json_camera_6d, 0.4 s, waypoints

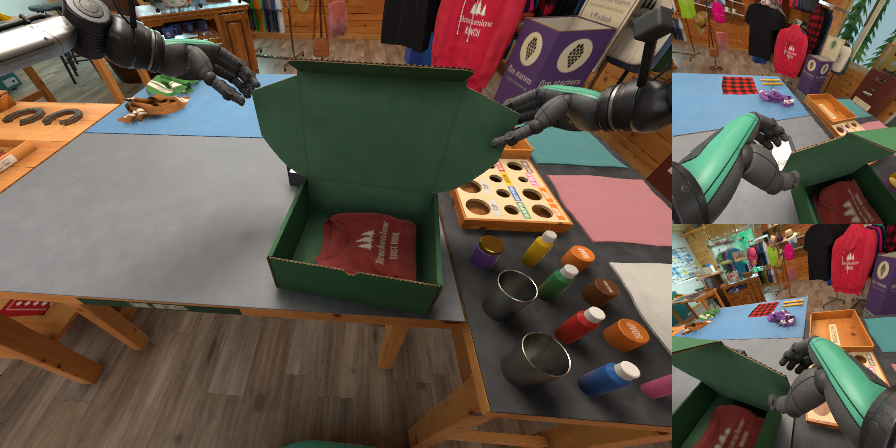R 277 -160 486, -73 35 59, 18 -73 66, 47, tips 15 15 124, 21 78 126, 4 78 125, -13 79 122, -27 80 109. L -168 -247 521, 75 54 38, -18 72 -67, 49, tips 15 -14 124, 21 -78 125, 4 -78 125, -12 -79 121, -28 -80 109. Base. Head 6 40. Camera 504, -1 -68 -73
{"right": {"position": [0.277, -0.160, 0.486], "rotation": [-0.658, -0.584, -0.476, 0.177, -0.734, 0.656], "gripper": 0.047, "thumb": [0.015, 0.015, 0.124], "index": [0.021, 0.078, 0.126], "middle": [0.004, 0.078, 0.125], "ring": [-0.013, 0.079, 0.122], "little": [-0.027, 0.080, 0.109]}, "left": {"position": [-0.168, -0.247, 0.521], "rotation": [0.636, -0.429, -0.642, -0.184, 0.723, -0.666], "gripper": 0.049, "thumb": [0.015, -0.014, 0.124], "index": [0.021, -0.078, 0.125], "middle": [0.004, -0.078, 0.125], "ring": [-0.012, -0.079, 0.121], "little": [-0.028, -0.080, 0.109]}, "base": [0.000, 0.000, 0.000], "head": [0.097, 0.701]}

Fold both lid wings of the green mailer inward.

{"right": {"position": [0.276, -0.153, 0.479], "rotation": [-0.479, -0.656, -0.583, 0.204, -0.729, 0.653], "gripper": 0.030, "thumb": [0.016, 0.024, 0.123], "index": [0.021, 0.071, 0.125], "middle": [0.004, 0.074, 0.125], "ring": [-0.013, 0.075, 0.122], "little": [-0.027, 0.077, 0.109]}, "left": {"position": [-0.141, -0.229, 0.540], "rotation": [0.449, -0.519, -0.727, -0.215, 0.727, -0.652], "gripper": 0.037, "thumb": [0.016, -0.024, 0.123], "index": [0.021, -0.071, 0.125], "middle": [0.004, -0.074, 0.125], "ring": [-0.012, -0.076, 0.121], "little": [-0.028, -0.078, 0.109]}, "base": [0.000, 0.000, 0.000], "head": [0.097, 0.701]}
